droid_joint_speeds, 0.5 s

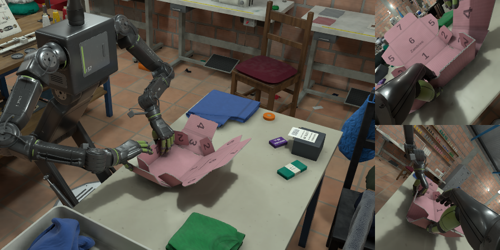R joints 27 60 -43 96 130 -52 -84, 420 -186 126, 11 51 -85, 16 84 52, 69, tips 16 6 126, 21 89 127, 4 91 125, -13 91 122, -27 91 108. L joints 29 30 -70 115 4 -69 61, 389 20 20, 6 -11 -99, -95 30 -9, 0, tips 17 -41 123, 21 -55 125, 4 -52 124, -13 -50 122, -28 -52 109. Torso joints 437. Base. Camera 1168 -1152 1059, -41 73 -54, 87 50 2

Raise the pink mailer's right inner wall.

[0.70, -0.38, -0.63, 0.03, -1.02, 0.00, 1.05, 0.11, -0.003, -0.058, -0.009, 0.000, 0.020, -0.002, 0.000, 0.009, 0.000, 0.000, 0.006, 0.000, 0.000, 0.007, -0.002, 0.00, 0.00, 0.00, 0.00, 0.00, 0.00, 0.00, 1.00, 0.000, 0.000, 0.000, 0.000, 0.000, 0.000, 0.000, 0.000, 0.000, 0.000, 0.000, 0.000, 0.000, 0.000, 0.000, -0.001, 0.000, 0.000, 0.000]
